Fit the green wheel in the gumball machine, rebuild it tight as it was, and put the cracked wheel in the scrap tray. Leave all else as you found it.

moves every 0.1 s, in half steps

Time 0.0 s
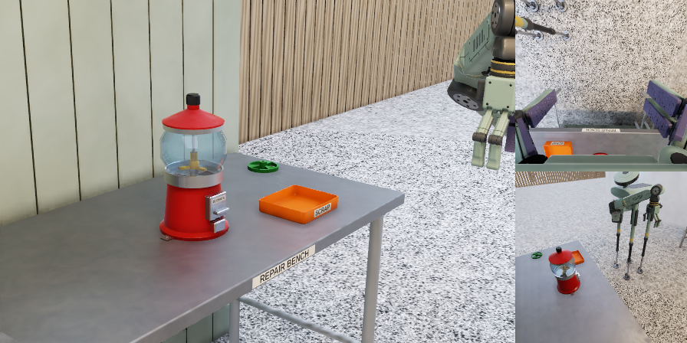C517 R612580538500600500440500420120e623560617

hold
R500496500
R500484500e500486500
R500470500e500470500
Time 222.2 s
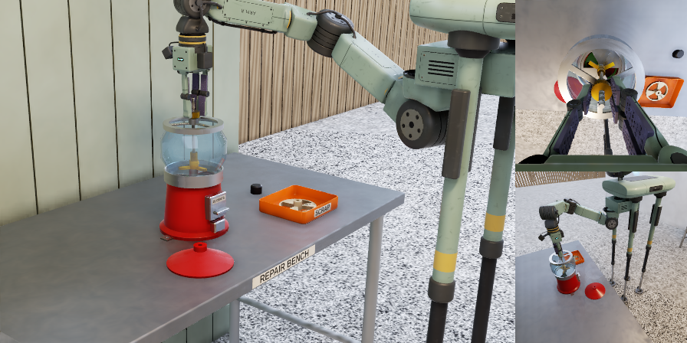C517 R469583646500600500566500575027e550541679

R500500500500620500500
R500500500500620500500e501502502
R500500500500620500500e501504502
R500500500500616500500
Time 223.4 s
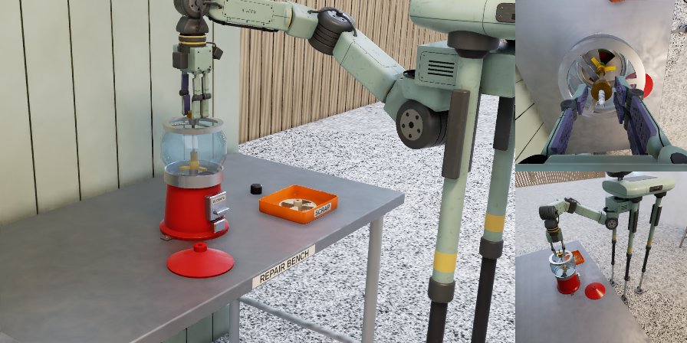C517 R468584646500600500570500429039e551540679

R500500500500450500500
R500500500500408500500
R499500498500386500500
R500500500500382500500
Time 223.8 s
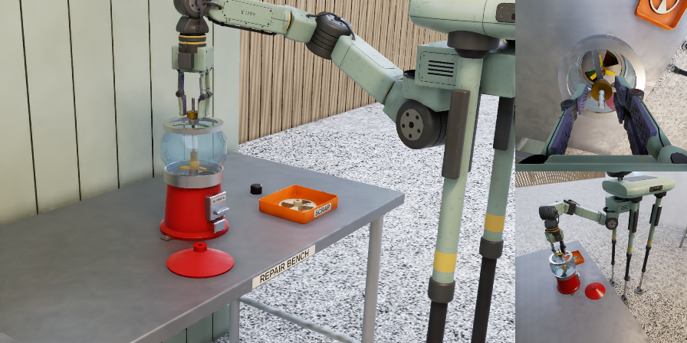C517 R468583646500600500598500479039e549544680

R500500500500384500500
R500500500500384500500e490530508
R500500500501384502500
R500502500500384500500
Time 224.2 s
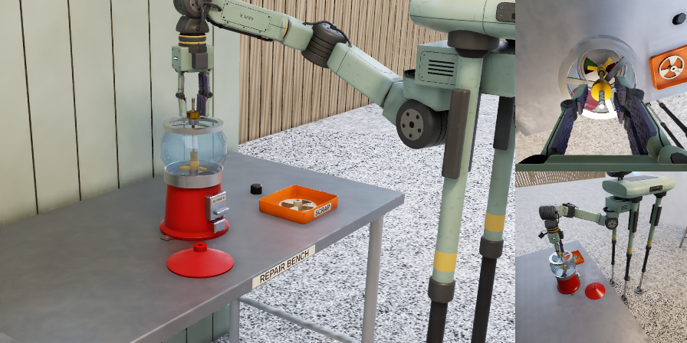C517 R468583646500600500578500563039e547550682

R502500499500384500500
R499500498500382500500e499498498
R500500500500384500500
R500500500500384500500
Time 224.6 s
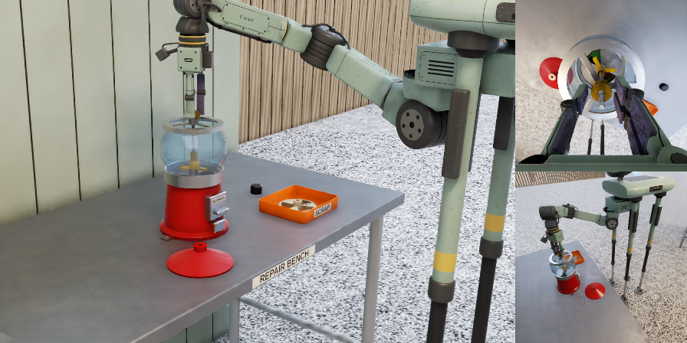C517 R469583646500600500502500600039e546551682

R500500500500382500500e502496499
R502502499500382500500
R502498499500382500500
R500500500500382500500e504492499
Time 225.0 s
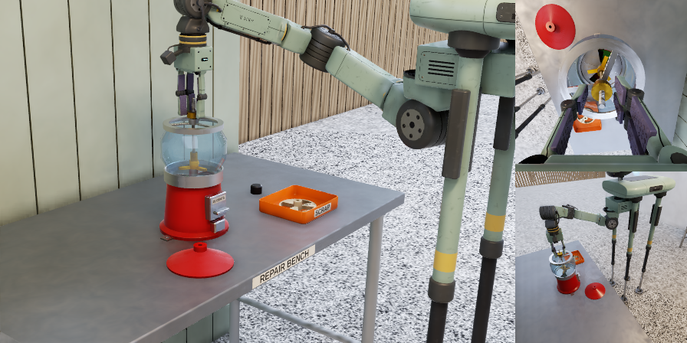C517 R469583646500600500424500565039e546552682

R501502502500384500500
R501498502500384500500
R498500501500380500500e501492497
R500502500500382500500
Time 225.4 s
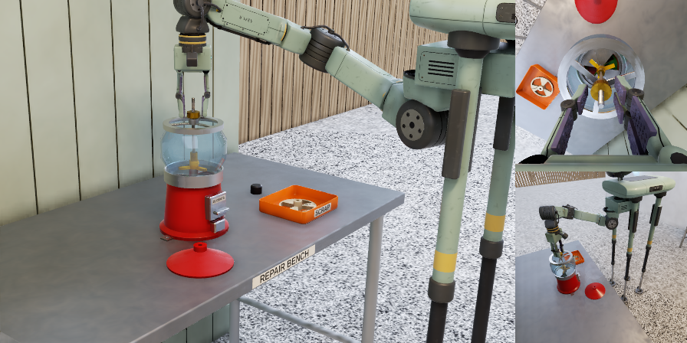C517 R468584646501600500402500483039e546551681

R502498499501382502500
R500500500500382500500e502498499
R498502501500384500500
R500500500500390500461
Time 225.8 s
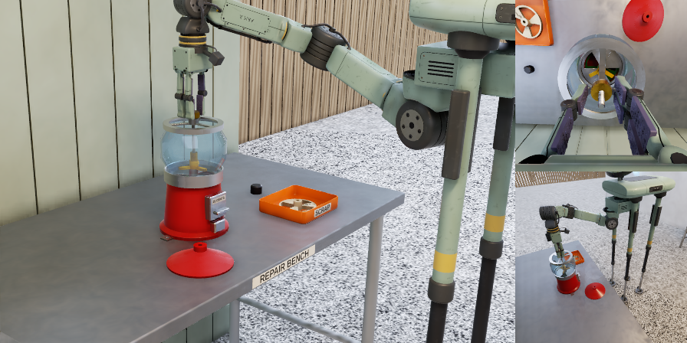C517 R469584646500600500450500413039e547551682

R500500500500426500500
R500500500500468500500
hold
R500500500500498500500
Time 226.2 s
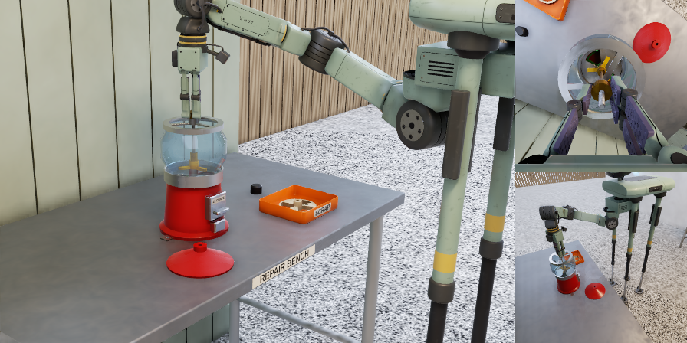C517 R469584646500600500484500401028e546553682

hold
hold
hold
hold
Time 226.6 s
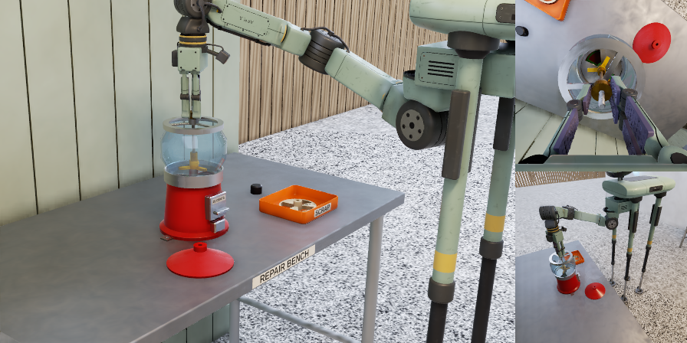C517 R469584646500600500484500401027e546553682

R499500498500550500500e506484498
R499500498500600500500
R499500498500616500500
R499500498500618500500
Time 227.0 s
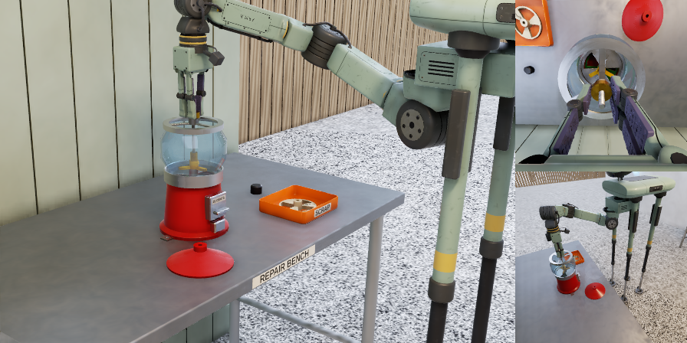C517 R469584646500600500432500427027e547549681

R499500498500618500500
R499500498500616500500
R499498498500618500500
R499500498500620500500
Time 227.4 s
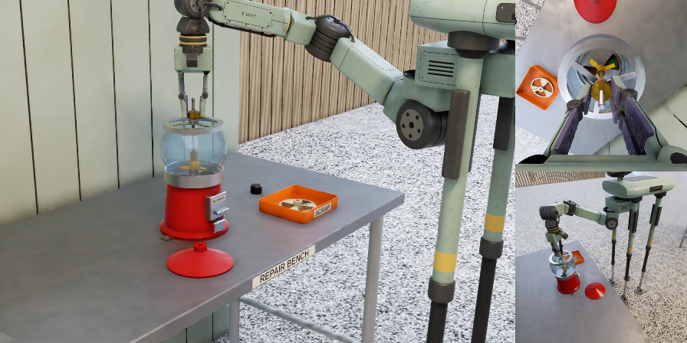C517 R469584646500600500400500506027e550544680

R499500498500620500500
R497500499500618500500e501494497
R498500501500618500500
R498500501500618500500e498504501
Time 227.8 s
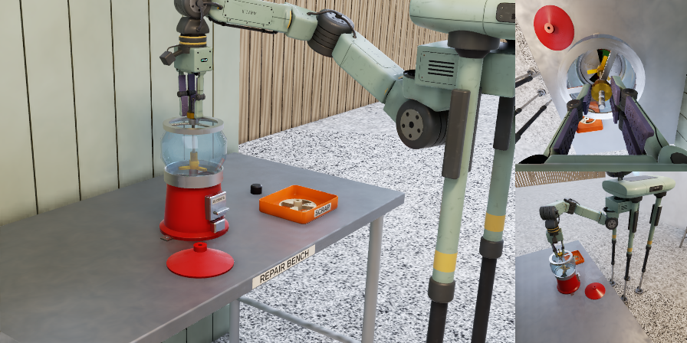C517 R469584646500600500434500575027e551541679

R498500501500618500500
R500500500498616501500e499506503
R500500500498616501500
R500500500500620500500e498502501
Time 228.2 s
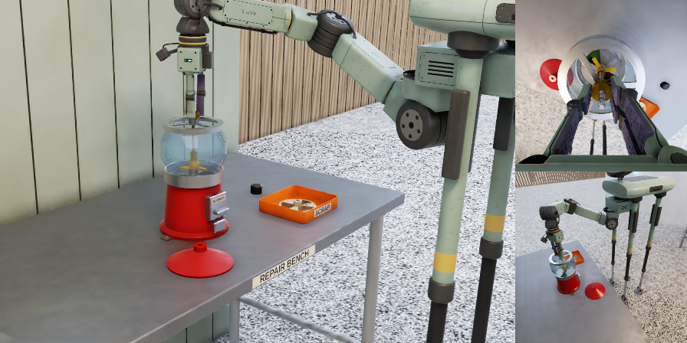C517 R469584646500600500527500596027e551541679

R500500500500618500500e496504501
R500500500500620500500e499506503
R500500500500620500500e498502501
R500498500500618500500e502498499
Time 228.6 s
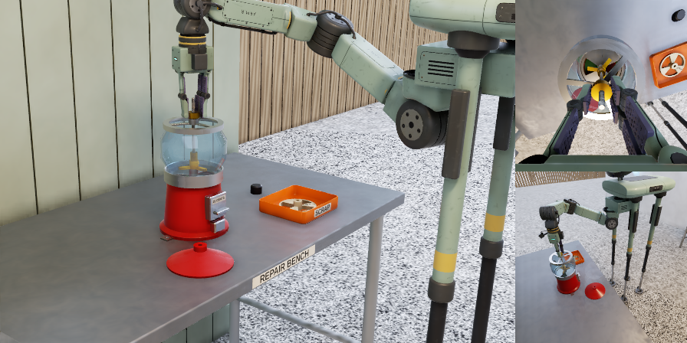C517 R468584646500600500592500540027e550542680

R500498500500620500500e500502500
R500498500500620500500
R500498500500616500500
R500498500500610500512
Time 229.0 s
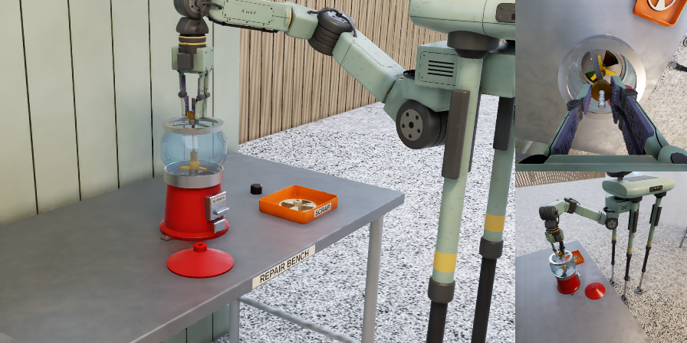C517 R468584646500600500589500454027e551540679

R500498500500570500500
hold
R500500500500504500500
R500502500500492500500
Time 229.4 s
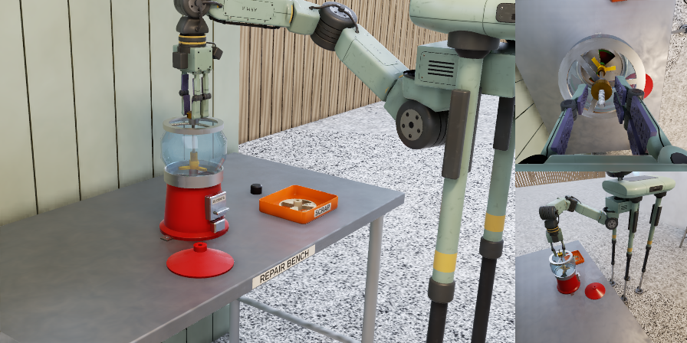C517 R468584646500600500570500429039e552537678

R500500500500450500500
R500500500500406500500
R500502500500388500500e488534513
R500502500500384500500
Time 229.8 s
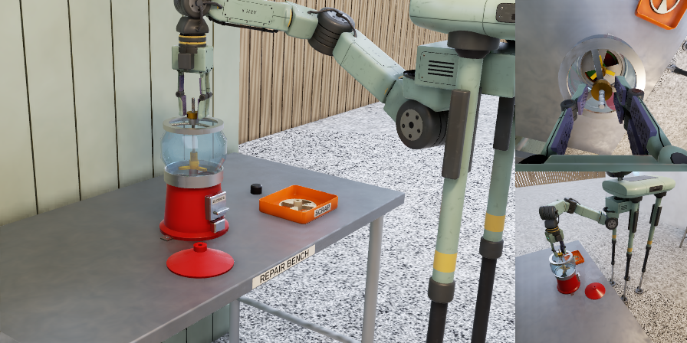C517 R468584646500600500598500479039e550542679

R499500498500382500500
R499500498500384500500
R500500500500384500500
R500500500500384500500
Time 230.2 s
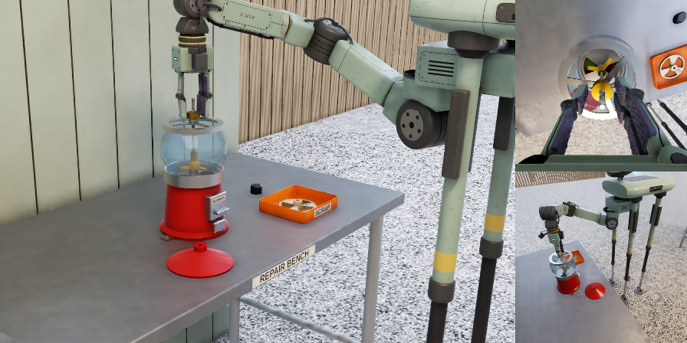C517 R468584646500600500579500561039e548547681

R502500499500382500500
R502500499500382500500
R500500500500384500500
R500500500500384500500e500500500
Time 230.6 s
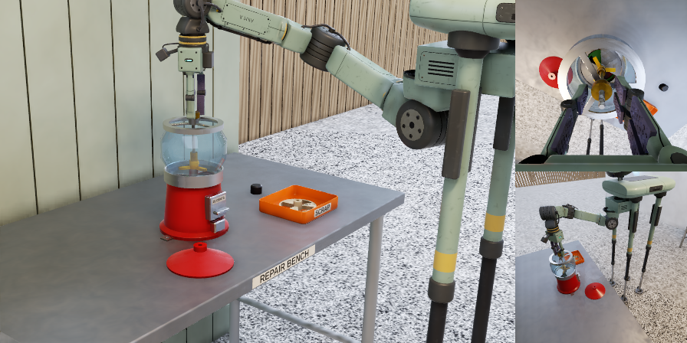C517 R469584646500600500501500600039e546552682

R500500500500384500500
R500500500500382500500e500502500
R500502500500382500500e504494501
R500500500500384500500
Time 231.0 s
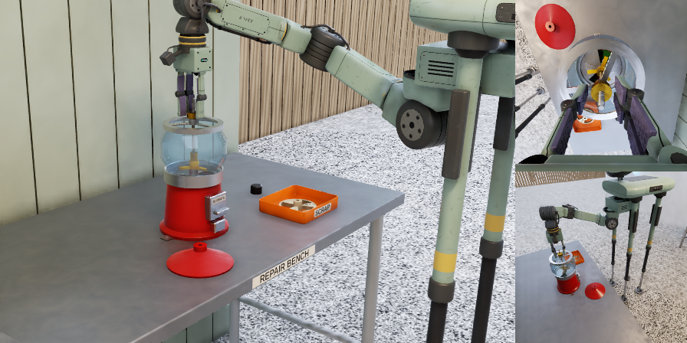C517 R469584646501600500424500565039e547551682

R500498500500382500500
R500500500500384500500e504496501
R501502502500382500500
R501498502500382500500
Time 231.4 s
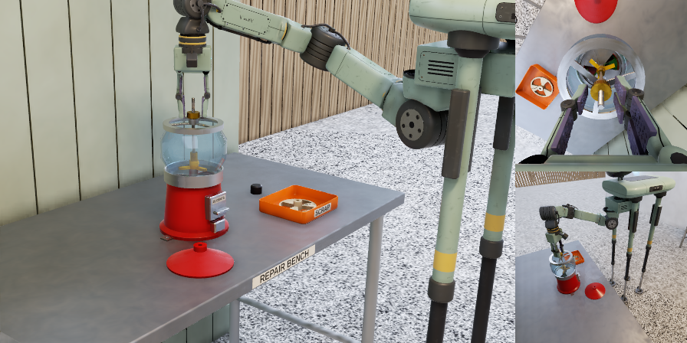C517 R469584646500600500400500494039e546551682

R500500500500382500500e502496499
R500502500500388500461
R500498500500426500500
R500500500500468500500
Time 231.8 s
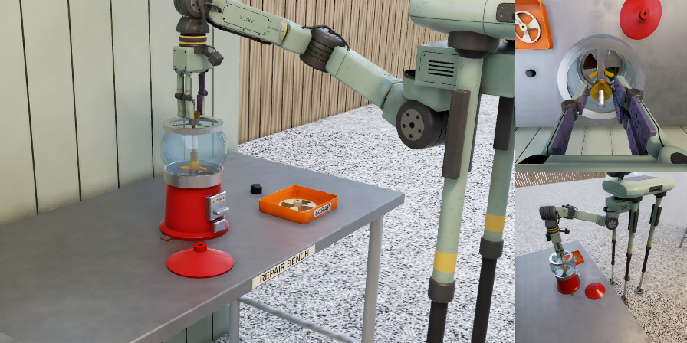C517 R469584646500600500440500420036e546552682

R500502500
R500500500500498500500
hold
hold
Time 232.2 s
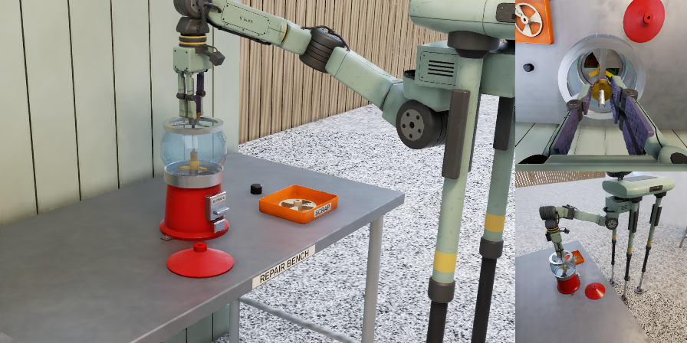C517 R469584646500600500443500418028e546552682

hold
hold
R499500498500550500500
R499500498500600500500e509476497
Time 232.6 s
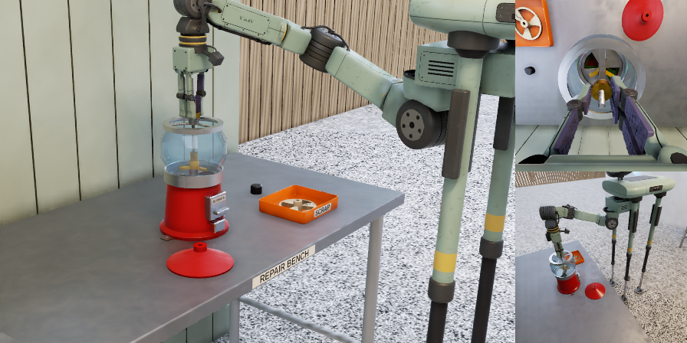C517 R469584646500600500432500427027e546552682

R499500498500618500500
R499500498500616500500
R499500498500618500500
R499500498500616500500
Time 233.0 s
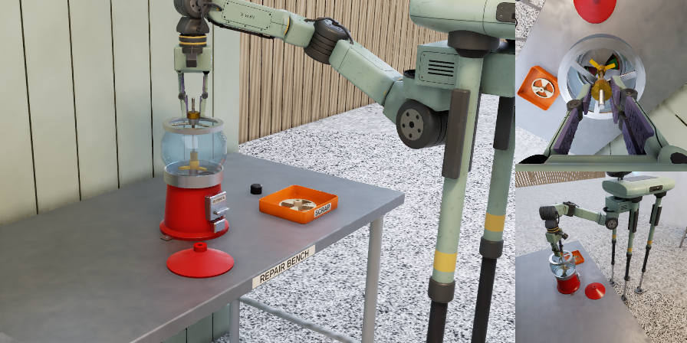C517 R469584646500600500400500507027e549546681

R499500498500616500500
R497500499500618500500
R497500499500618500500e505490496
R497500499500620500500e501496497
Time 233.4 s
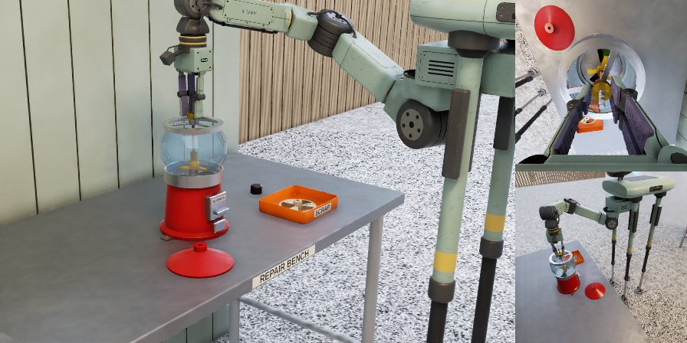C517 R469584646500600500442500582027e550542680

R497500499500618500500e496506501
R497500499500616500500
R498500501500620500500e498504501
R498500501500618500500e498504501
